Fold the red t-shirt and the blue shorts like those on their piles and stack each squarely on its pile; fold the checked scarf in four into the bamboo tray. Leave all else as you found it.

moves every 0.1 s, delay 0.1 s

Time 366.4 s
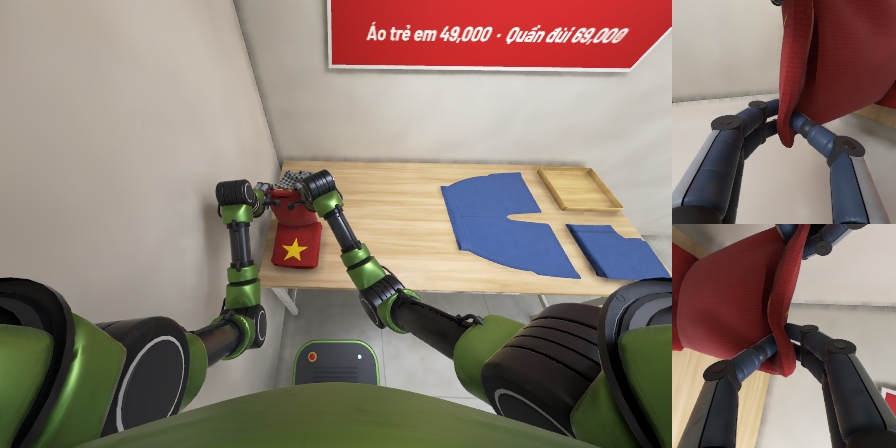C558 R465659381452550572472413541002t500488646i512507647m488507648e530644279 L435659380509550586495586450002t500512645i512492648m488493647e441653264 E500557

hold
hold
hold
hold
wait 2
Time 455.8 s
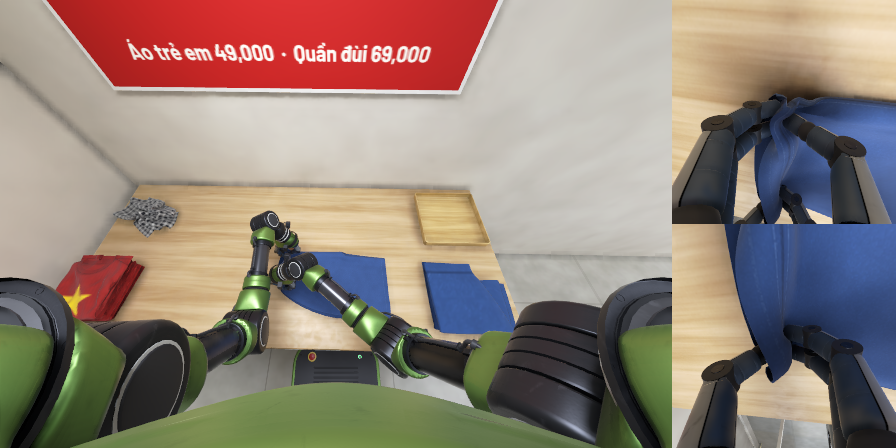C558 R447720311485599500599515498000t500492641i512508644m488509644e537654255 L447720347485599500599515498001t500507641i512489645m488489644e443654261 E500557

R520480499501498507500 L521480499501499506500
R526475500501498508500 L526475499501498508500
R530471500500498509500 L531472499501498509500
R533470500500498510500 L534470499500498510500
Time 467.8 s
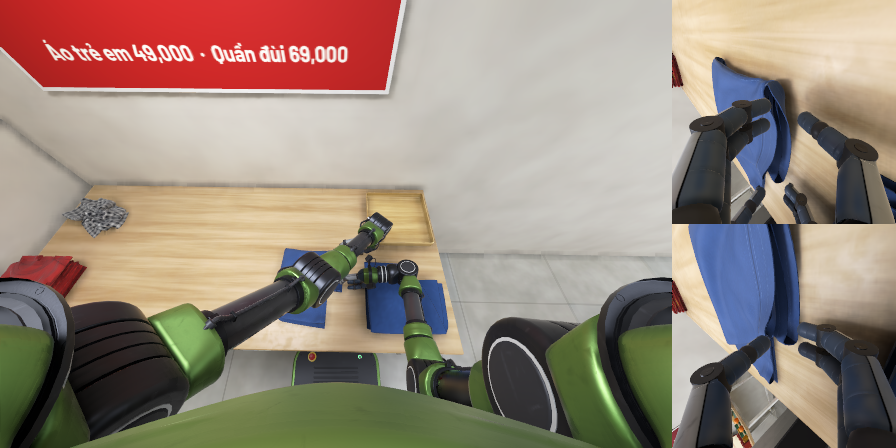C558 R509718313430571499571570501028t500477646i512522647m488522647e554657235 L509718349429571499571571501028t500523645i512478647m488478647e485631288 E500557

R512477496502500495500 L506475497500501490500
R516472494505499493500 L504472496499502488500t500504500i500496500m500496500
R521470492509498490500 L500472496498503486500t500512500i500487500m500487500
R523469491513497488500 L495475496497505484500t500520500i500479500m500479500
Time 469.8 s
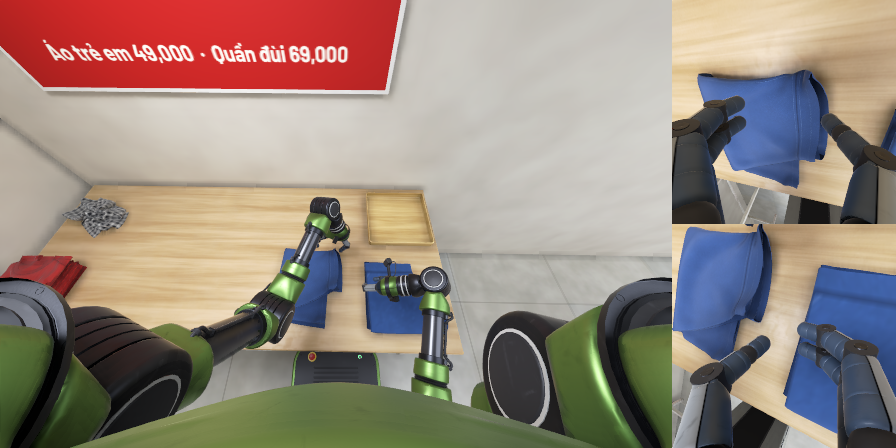C558 R530697306461587532590529532028t500477646i512522647m488522647e548652210 L492702347474597500595525481079t500549646i512452647m488452647e457650270 E500557

B469506501
B456509501
R498497492 B450510501
B450510502
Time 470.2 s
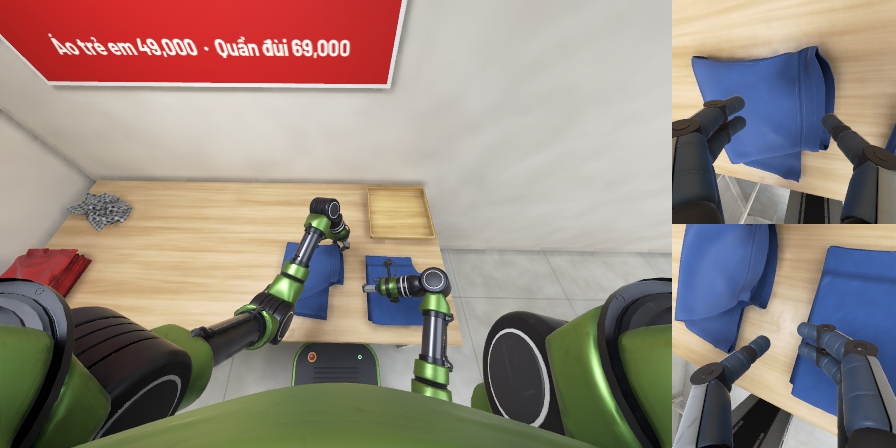C558 R530697304461587531590529532028t500477646i512522647m488522647e547651206 L492702345474597499595525481079t500549646i512452647m488452647e456650266 E500557

B457508501
B469506501
B486503501
hold
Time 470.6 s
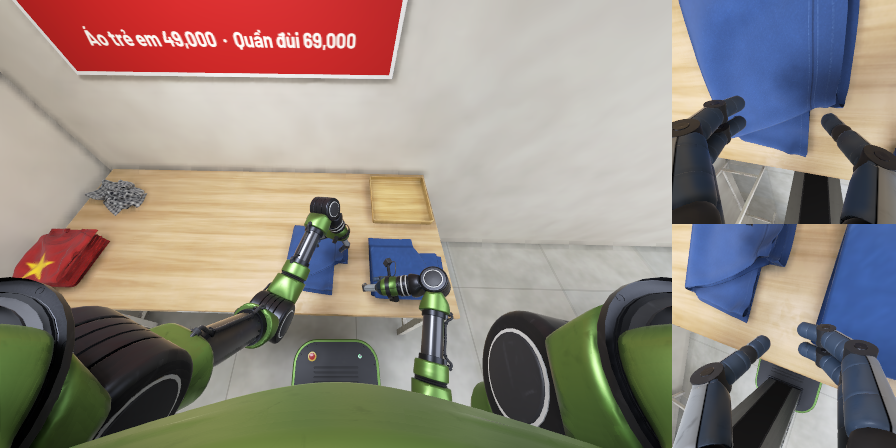C558 R530696308461586532590528532028t500477646i512522647m488522647e548652214 L492701349474597501595525481079t500549646i512452647m488452647e458650274 E500557

hold
hold
hold
hold
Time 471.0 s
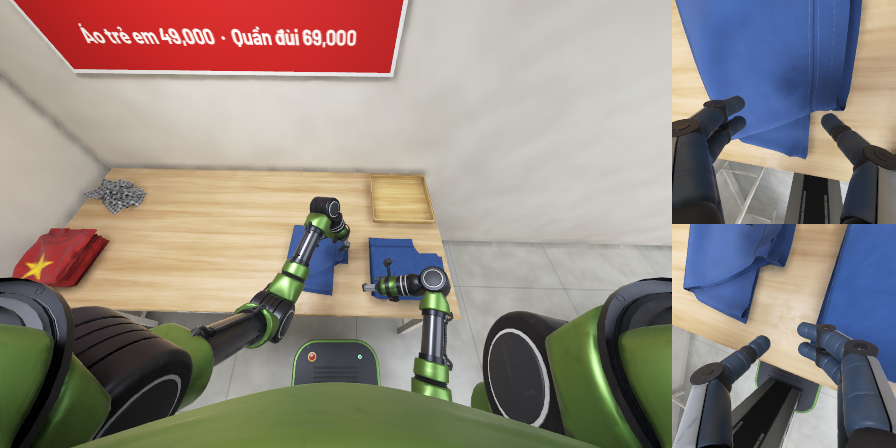C558 R530697305461587531590529532028t500477646i512522647m488522647e547652209 L492702346474597500595525480079t500549646i512452647m488452647e457650269 E500557

hold
hold
hold
hold
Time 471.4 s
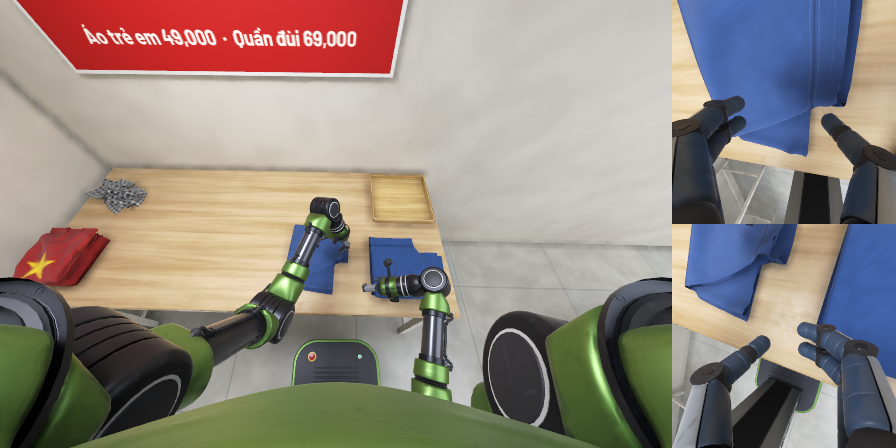C558 R530697306461587532590529532028t500477646i512522647m488522647e548652211 L492702347474597500595525481079t500549646i512452647m488452647e457650271 E500557

hold
hold
hold
L497499500500501499500t500507500i500493500m500493500
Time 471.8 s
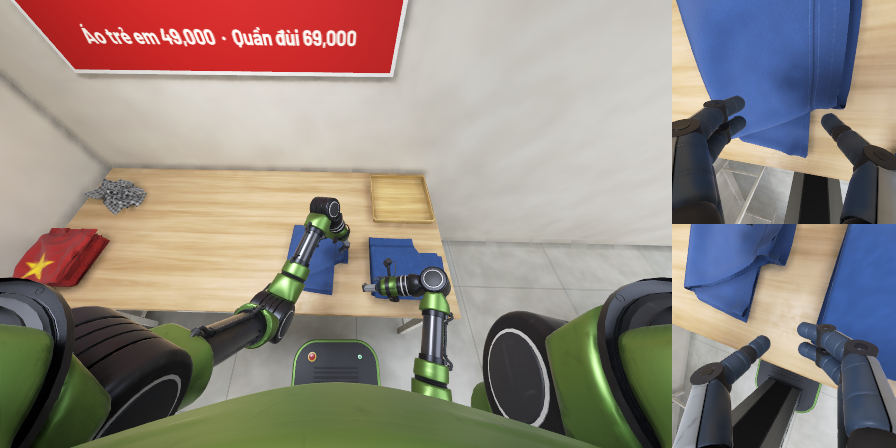C558 R530697306461587532590529532028t500477646i512522647m488522647e548652210 L492702347474597500595525481079t500549646i512452647m488452647e457650270 E500557

L493500502500503498500t500516500i500485500m500485500
L489503504499505496500t500523500i500479500m500478500
L484505505499507494500i500483500m500483500
L481509505498508493500t500512499i500487499m500487499
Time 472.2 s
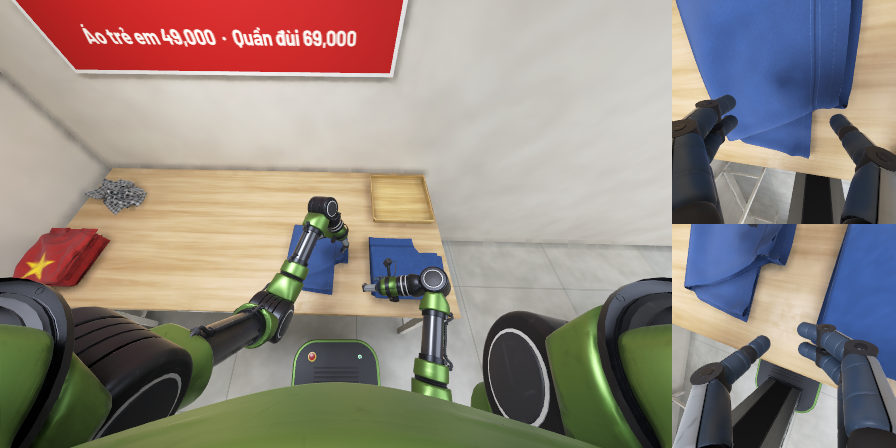C558 R530697306461587532590529532028t500477646i512522647m488522647e548652210 L491702348476597500595523478106t500562646i512439647m488439647e456650271 E500557

L479513505498510492500t500506499
L480517505498511491500t500503500
L480520504499511491500
L481524503499510491500
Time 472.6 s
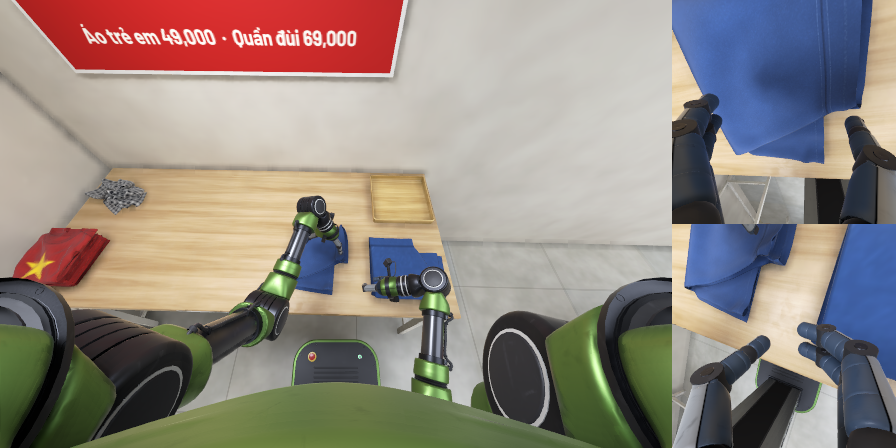C558 R530697306461587532590529532028t500477646i512522647m488522647e548652210 L485706349485599500594515468126t500575645i512427646m488426646e454650272 E500557

L483526501499510491500
L485528500499508492500
L488529499500506493500
L491526499500504494500
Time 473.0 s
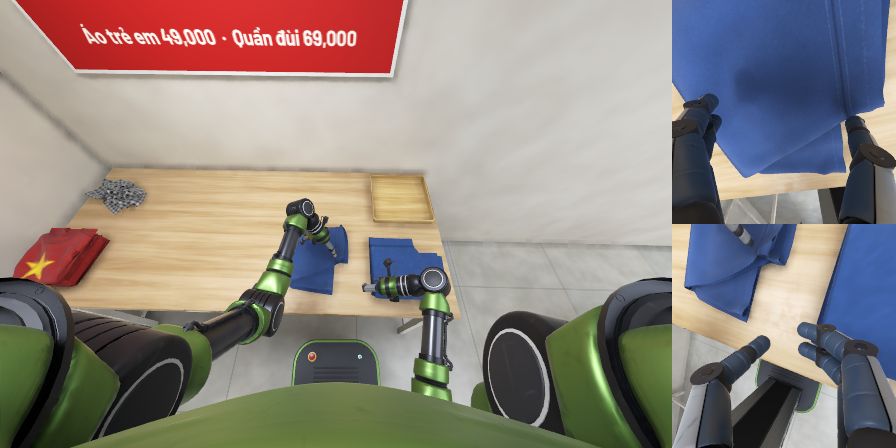C558 R530697306461587532590529532028t500477646i512522647m488522647e548652210 L479714350494600500590505458126t500575645i512426646m488426646e451650273 E500557

L493521499500503496500
L496513499
L498506499500501499500
hold
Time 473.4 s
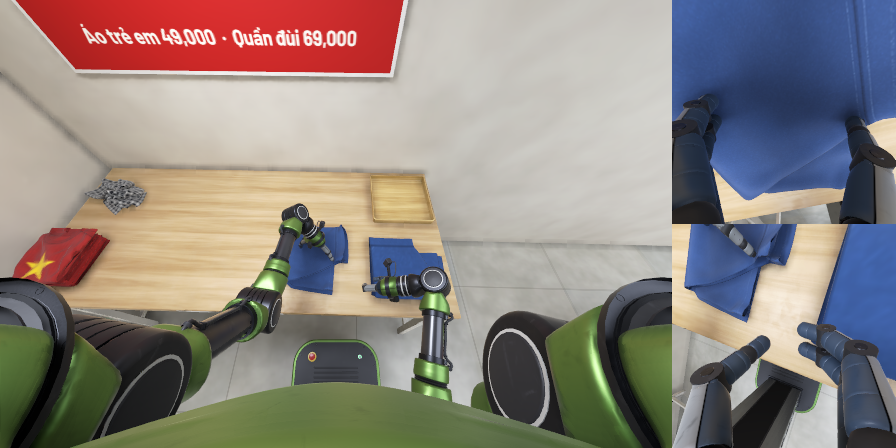C558 R530697306461587532590529532028t500477646i512522647m488522647e548652210 L477722350500600500589500454126t500575645i512426646m488426646e450649274 E500557

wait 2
L500500499
L500501499
L500502499
L500502499
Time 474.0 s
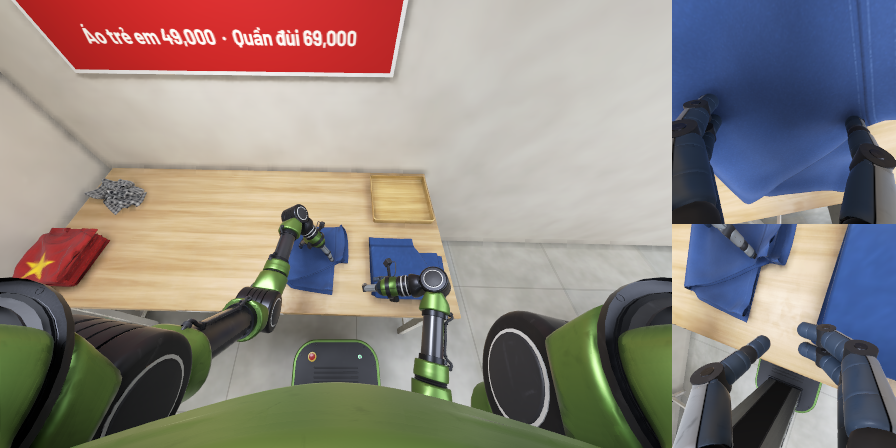C558 R530697306461587532590529532028t500477646i512522647m488522647e548652210 L477722350500600500589500454126t500575645i512426646m488426646e449649274 E500557

L500502499
L500502499
L500503499
hold
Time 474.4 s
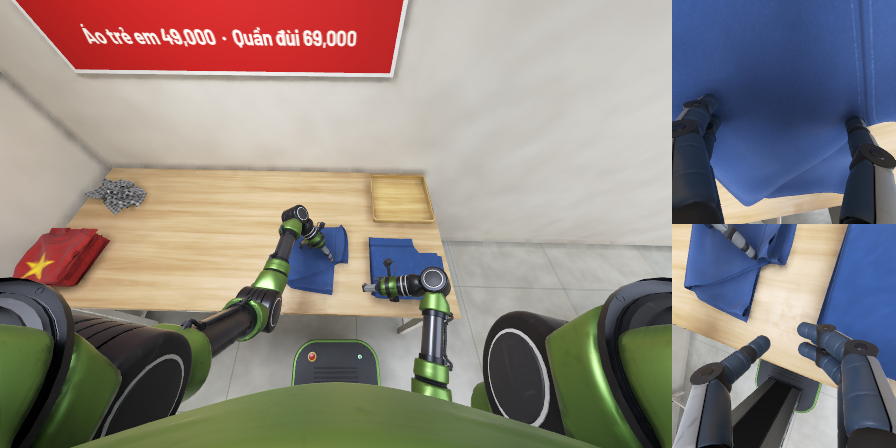C558 R530697306461587532590529532028t500477646i512522647m488522647e548652210 L477723350500600500589500454126t500575645i512426646m488426646e449649275 E500557

hold
hold
L500501500i500500501
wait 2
L499502499t500499500
Lm500501501
L498501498500498500500
L497501498500496500500
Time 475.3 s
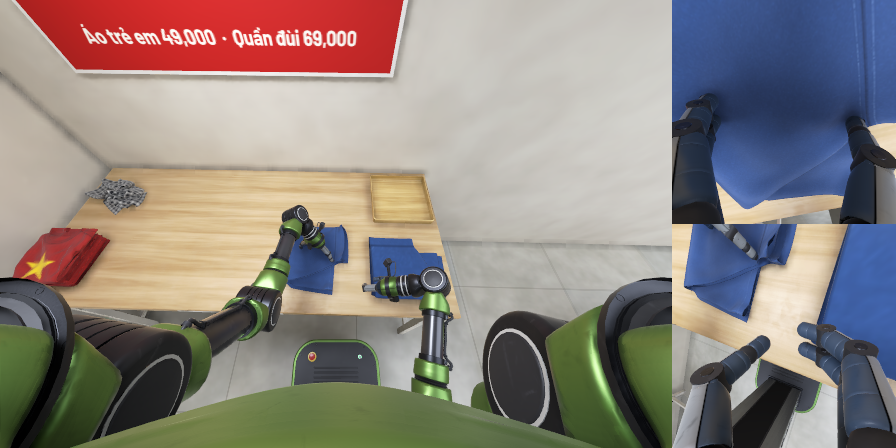C558 R530697306461587532590529532028t500477646i512522647m488522647e548652210 L477724350500600500589500454126t500575645i512426647m488425646e449649275 E500557

L495501496500493500500
L493502495500490500500t500499501
L490502494500487500500
L489502493500485500500t500498501i500500499
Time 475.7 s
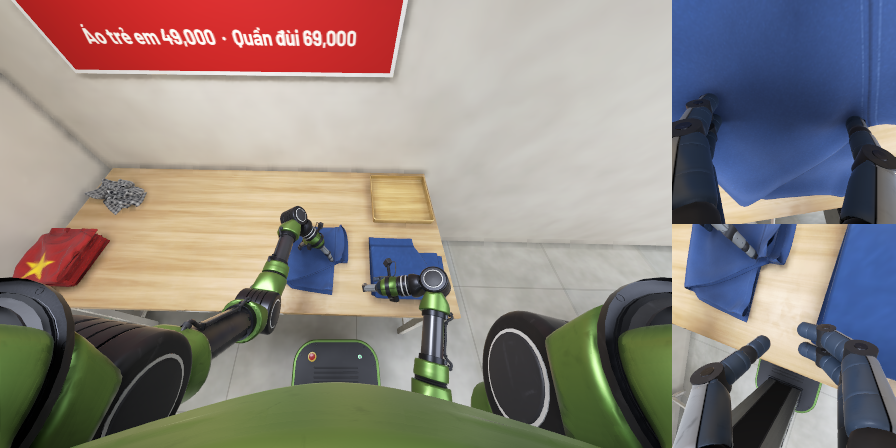C558 R530697306461587532590529532028t500477646i512522647m488522647e548652210 L476724350500600500591500459126t500576645i512426647m488426647e449650273 E500557

L487501492500483500500
L487502492500483500500m500501500
L487502492500482500500t500497501
L488502492500483500500
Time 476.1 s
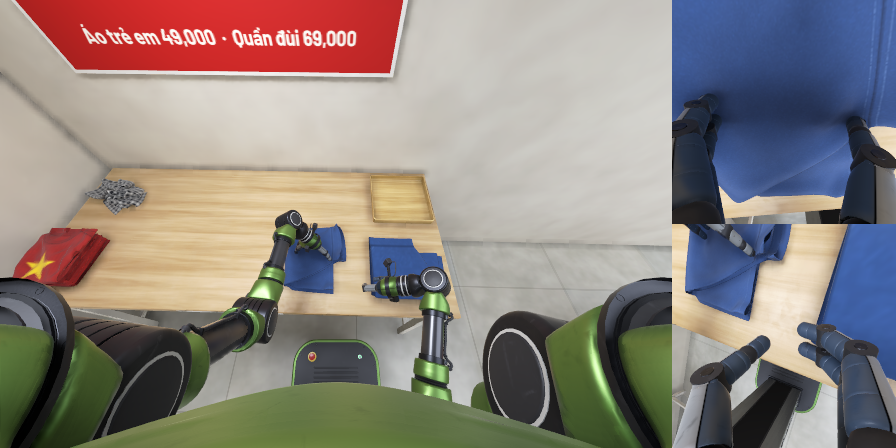C558 R530697306461587532590529532028t500477646i512522647m488522647e548652210 L473724348500600500597500475126t500576645i512426646m488426647e447652268 E500557

L488502492500483500500
L489503493500485500500
L491502494500488500500
L493502495500491500500t500497502i500500501
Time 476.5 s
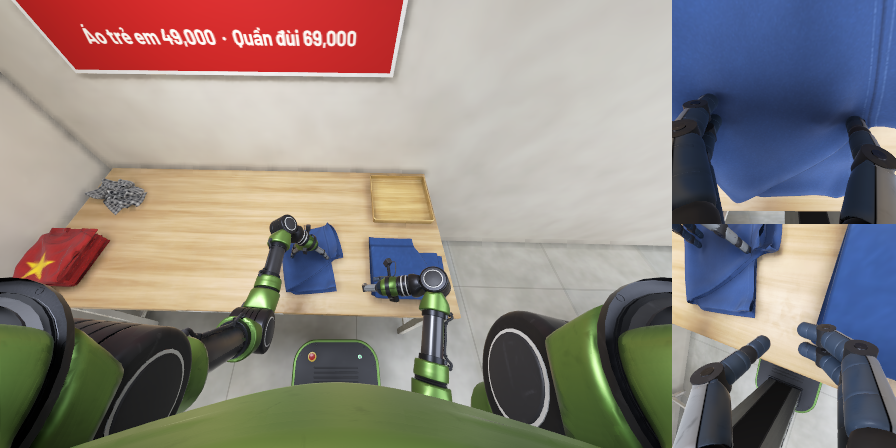C558 R530697306461587532590529532028t500477646i512522647m488522647e548652211 L469724346500600500600500492126t500576645i512426646m488426647e446653263 E500557

L495502496500494500500
hold
hold
hold
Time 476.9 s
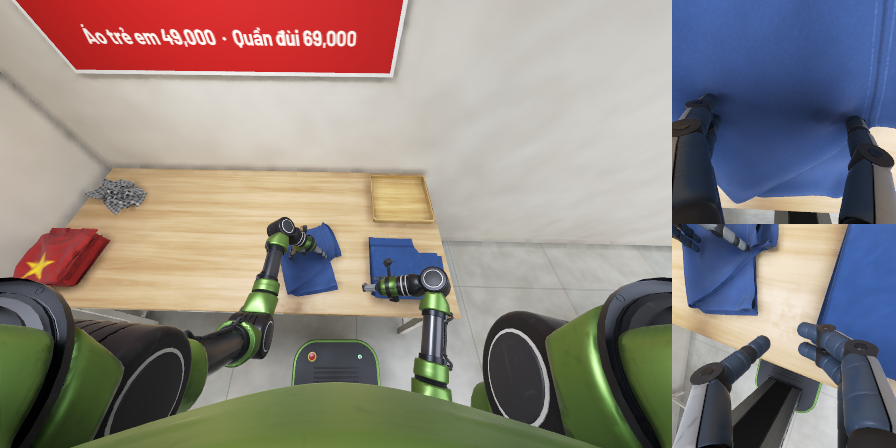C558 R530697306461587532590529532028t500477646i512522647m488522647e548652211 L468724346500600501600500499126t500576646i512426647m488426647e445654260 E500557

Lt500496501
hold
L497502497500497500500
L496502496500495500500i500499499
L493503495499492500500
L492502494499489500500
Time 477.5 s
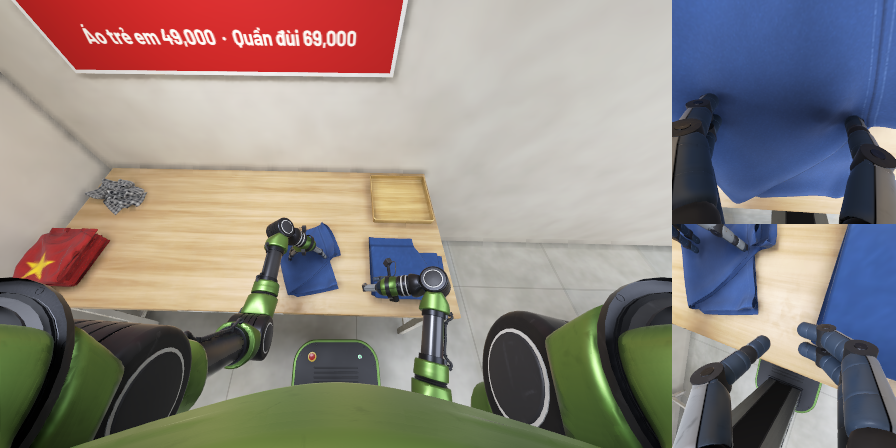C558 R530697306461587532590529532028t500477646i512522647m488522647e548652211 L467724345500600501600500502126t500575646i512426647m488426647e445654260 E500557

L490502493499486500500
L488502492500484500500
L487503491500483500500
L487503490500483500500
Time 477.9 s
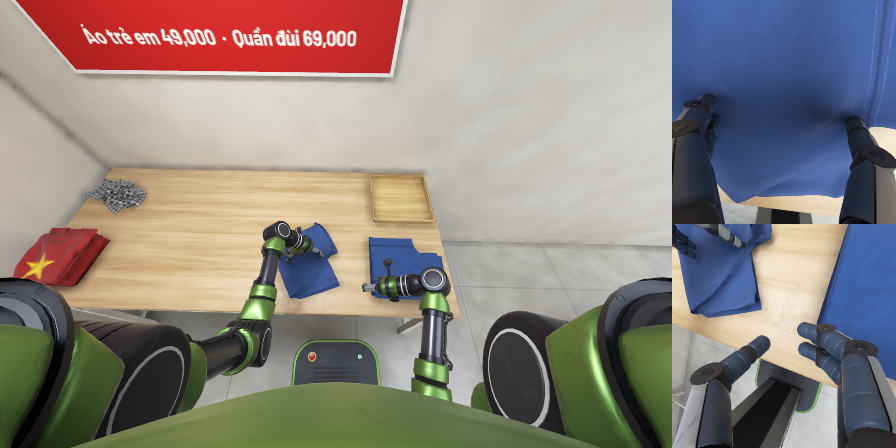C558 R530697306461587532590529532028t500477646i512522647m488522647e548652211 L464724344500600500599500516126t500575645i512426646m488426647e445655256 E500557

L488502489500483500500
L488503488500482500500
L488502488499482500500t500498501
L488503488499482500500
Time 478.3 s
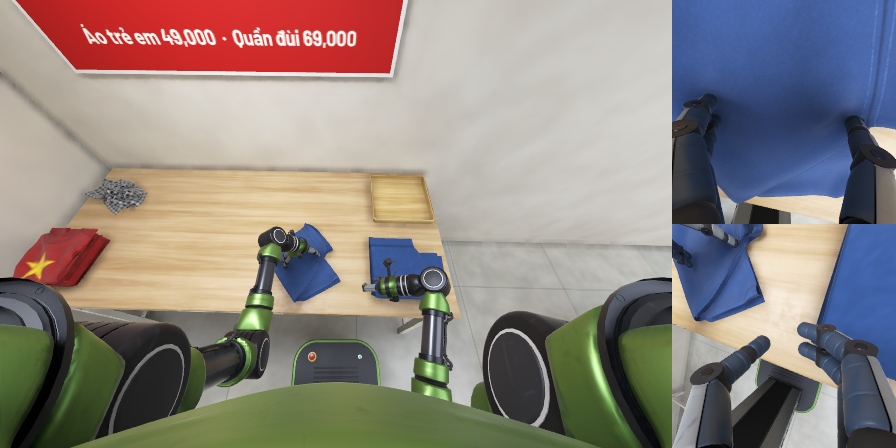C558 R530697306461587532590529532028t500477646i512522647m488522647e548652211 L461724341500600500594500534126t500575645i512426646m488426646e444656250 E500557

L488503488500482500500
L488502487500483500500
L488502486500483500500i500500501
L489503486500483500500
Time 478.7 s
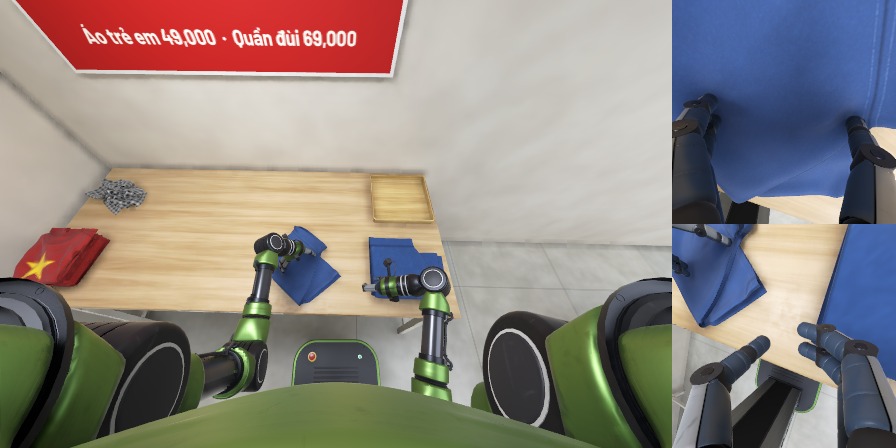C558 R530697306461587532590529532028t500477646i512522647m488522647e548652211 L457724338500600500586500550126t500576645i512426646m488426647e444656244 E500557

L489503486500482500500
L489503485500482500500t500497502
L489503484499482500500
L490503483500482500500i500500499
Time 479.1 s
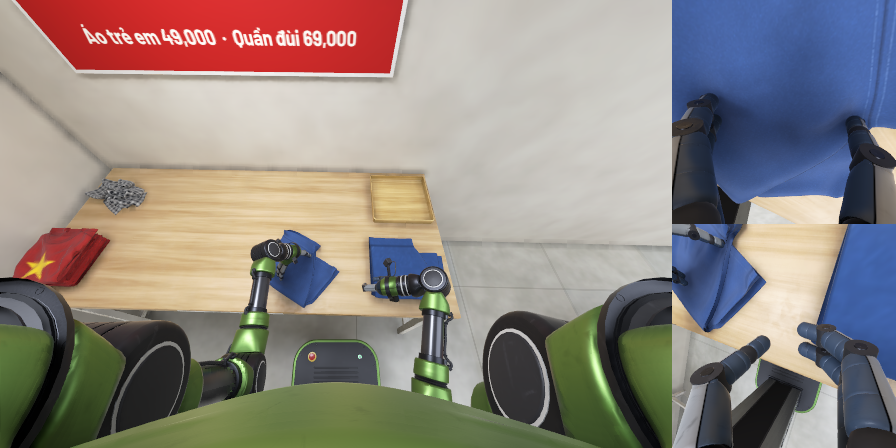C558 R530697306461587532590529532028t500477646i512522647m488522647e548652211 L454724334500600500576500565126t500576646i512426647m488426647e444657238 E500557

L490503483500483500500t500496501
L490503482500483500500i500499499
L490503482500483500500
L490503481500482500500
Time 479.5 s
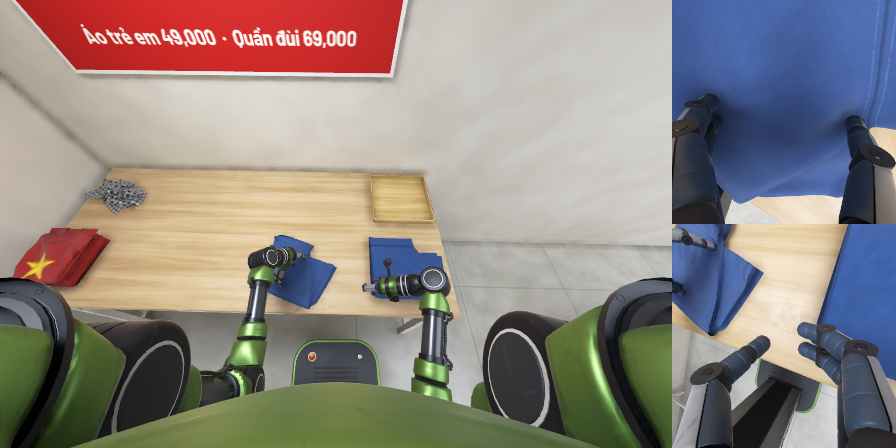C558 R530697306461587532590529532028t500477646i512522647m488522647e548652211 L451724330500600500563500578126t500575646i512426647m488427647e445656231 E500557

L490502481500482500500
L490503480500483500500
L491503481500484500500
L493503483499486500500
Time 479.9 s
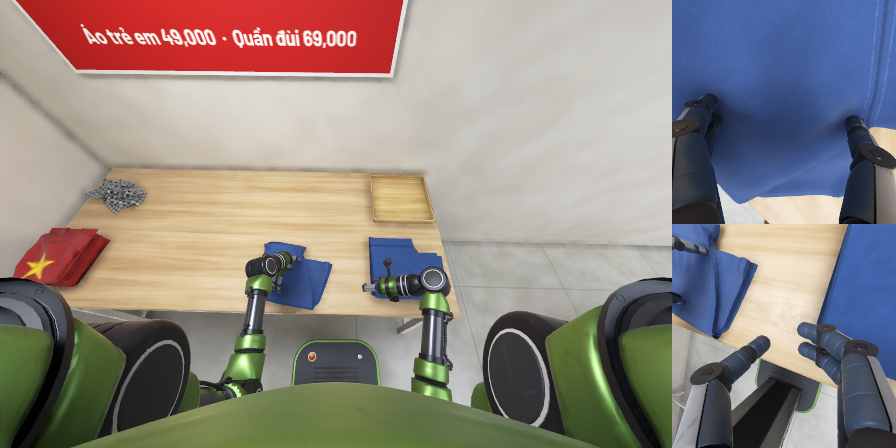C558 R530697306461587532590529532028t500477646i512522647m488522647e548652211 L449724324500600500547500588126t500574646i512426647m488427647e445656224 E500557

L494502486500488500500m500499500
L496503488500491500500t500498501i500499500
hold
hold
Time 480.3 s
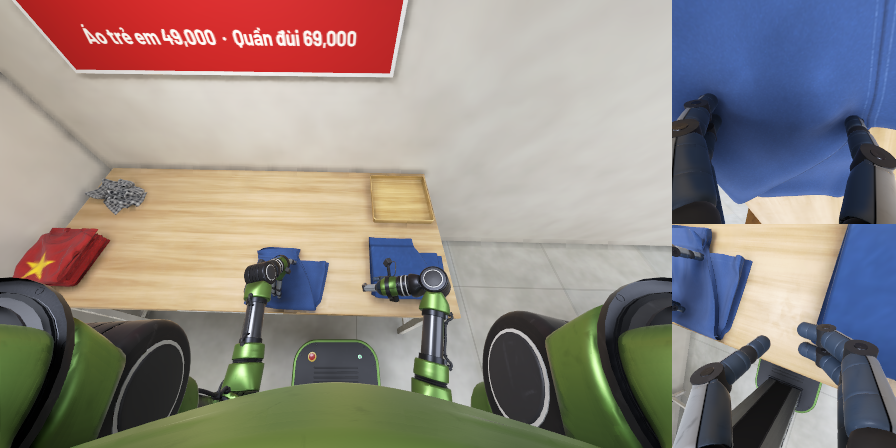C558 R530697306461587532590529532028t500477646i512522647m488522647e548652211 L447724321500600500536500593126t500575646i512426646m488426647e445655220 E500557

L499503496
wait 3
L499503496t500498501
L499503492499499500500
L499503487
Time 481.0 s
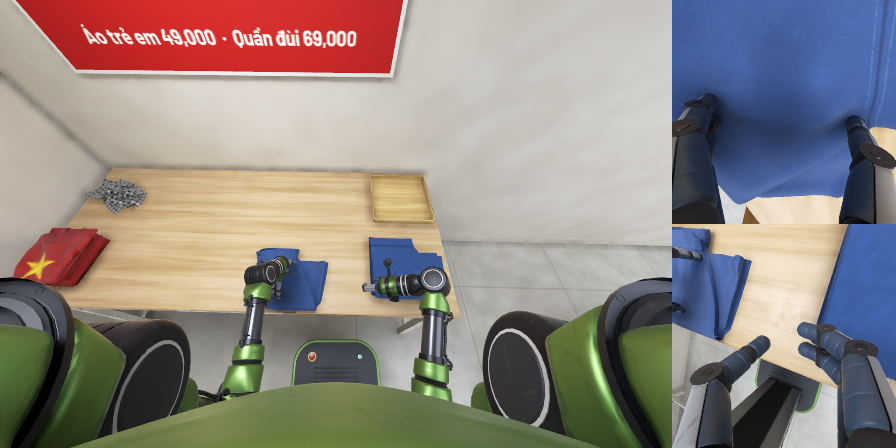C558 R530697306461587532590529532028t500477646i512522647m488522647e548652211 L447724320500600500535500594126t500575645i512426647m488426647e445655219 E500557

L499503483
L500503481500499500500
L500503480500498500500
L500503480t500497501m500500499
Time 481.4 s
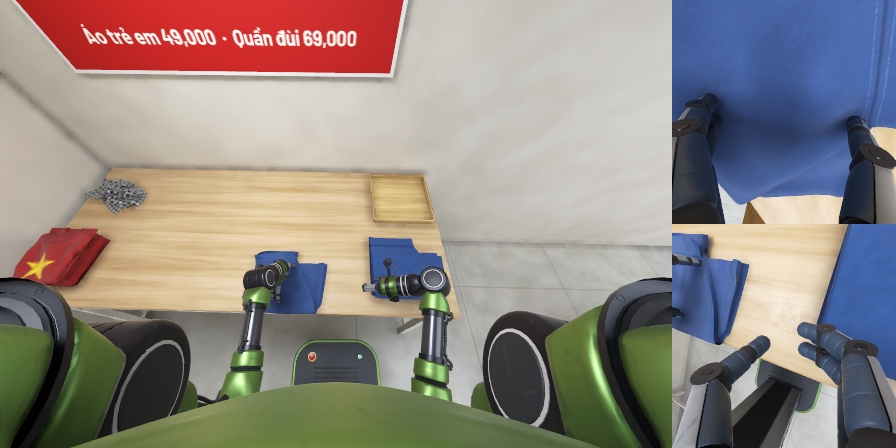C558 R530697306461587532590529532028t500477646i512522647m488522647e548652211 L447724316500600500534500594126t500576645i512426647m488426647e446654215 E500557

L500503481
L500503481t500497501i500500499
L500503481499499500500
L499503481m500499500
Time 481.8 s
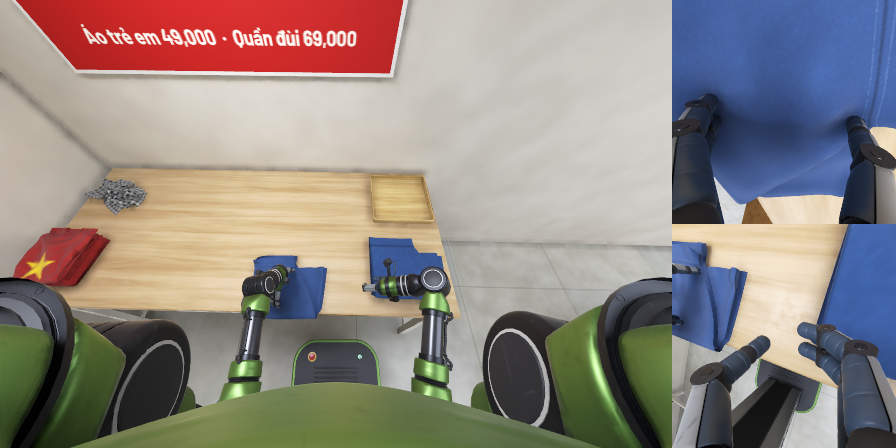C558 R530697306461587532590529532028t500477646i512522647m488522647e548652211 L447724311500600500533500594126t500575645i512427647m488427646e446652210 E500557

Li500499500
L500502491
L500502495m500499500
hold
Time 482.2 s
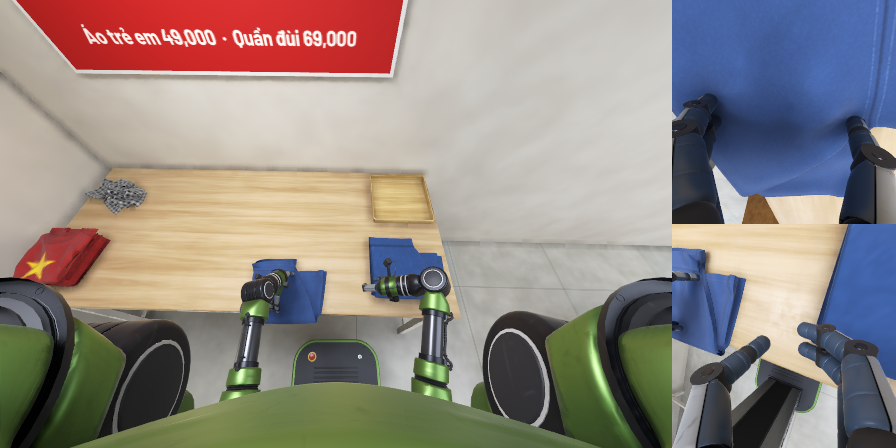C558 R530697306461587532590529532028t500477646i512522647m488522647e548652211 L447724308500600500532500595126t500576645i512426646m488426646e446651207 E500557

hold
L500494498t500496501
L500485498t500496502
L500475498500502500500m500500501
L499470499500505500500t500499501
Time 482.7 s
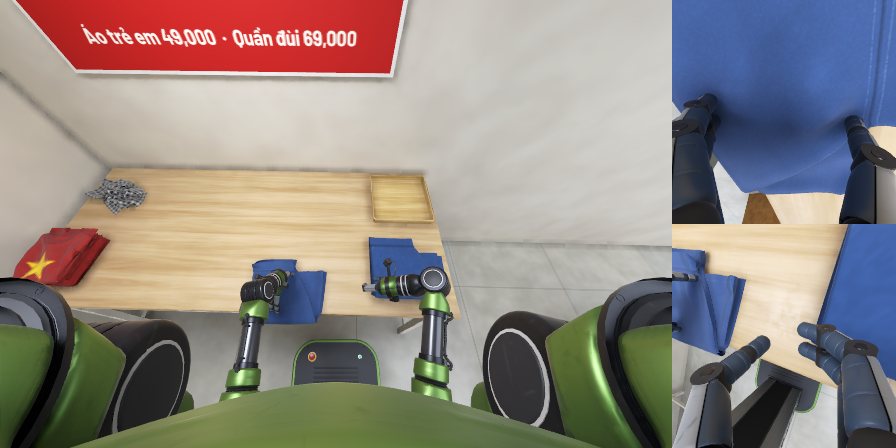C558 R530697306461587532590529532028t500477646i512522647m488522647e548652211 L447723307500600499532501595126t500573646i512426646m488425646e446651206 E500557

L500470500500511500500t500502499m500501500
L500473502500517500500t500499499i500505500m500505500
L500477503500521500500t500491499i500513501m500513500
R500500500 L500480505500523499500t500490499i500512500
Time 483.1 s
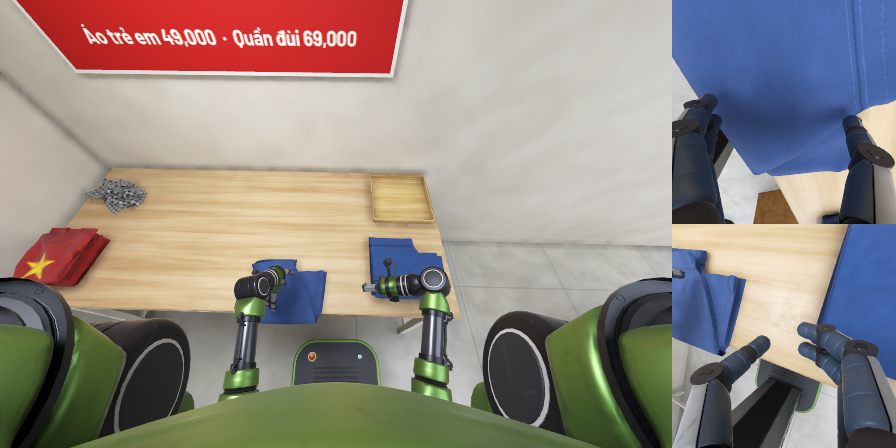C558 R530697306461587532590529532028t500477646i512522647m488522647e548652211 L447713307500600500541501591126t500573646i512427646m488427647e447651206 E500557

L500483507500524499500t500490499i500511499m500511499
L500485508500524499500t500490499i500510499m500510499
L500488509500524500500t500489500i500511500m500511500
L500490510500523500500t500488500i500513500m500512500
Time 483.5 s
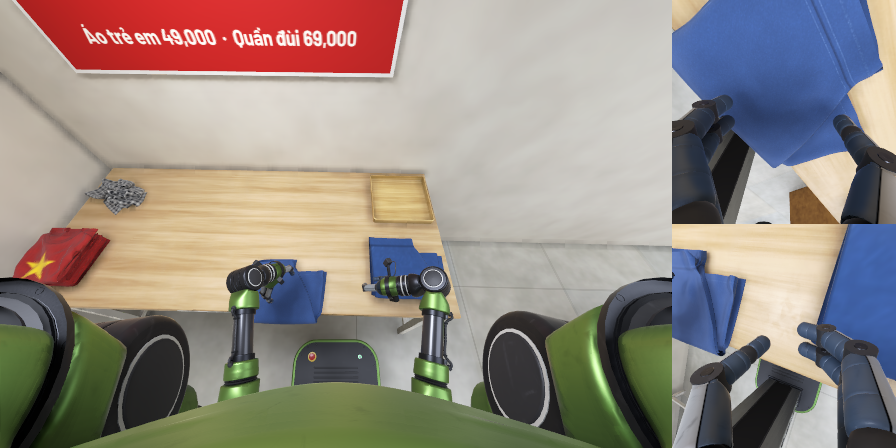C558 R530697306461587532590529532028t500477646i512522647m488522647e548652211 L447708309500600500563500577101t500560645i512442646m488442647e449652210 E500557

L500493511500522500500t500488500i500513500m500513500
L500495511500520500500t500488500i500512500m500512500
L500497509500516500500t500488500i500505500m500511500
L500498507500512500500i500507500m500506500
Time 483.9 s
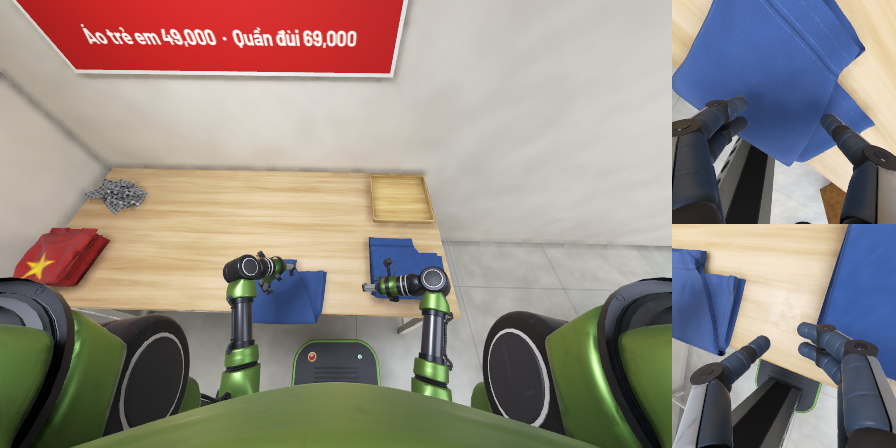C558 R530697306461587532590529532028t500477646i512522647m488522647e548652211 L447705312500600500580500560073t500546645i512456646m488456646e448654217 E500557

L500499504t500498500i500503500
Lt500493499i500507500m500506500
Lt500481496i500515498m500515498
Lt500495500i500504500m500504500
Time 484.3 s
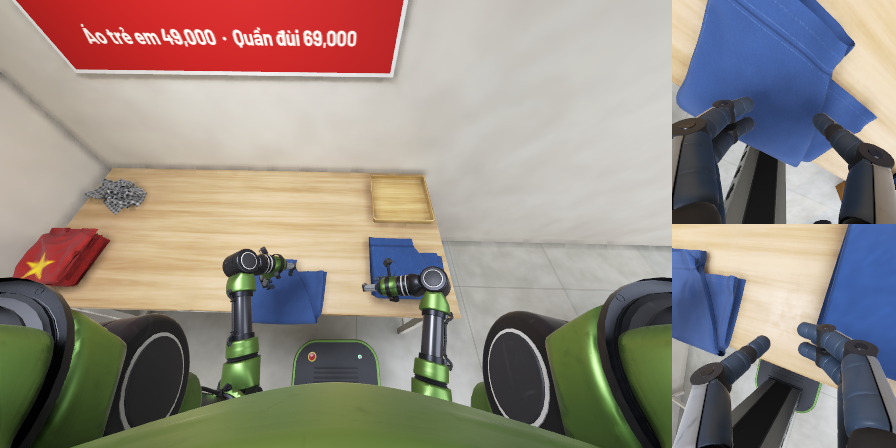C558 R530697306461587532590529532028t500477646i512522647m488522647e548652211 L447705314500600500586500551060t500539645i512462646m488462647e448655221 E500557

Lt500505501i500498500m500497500
Li500493501
hold
hold
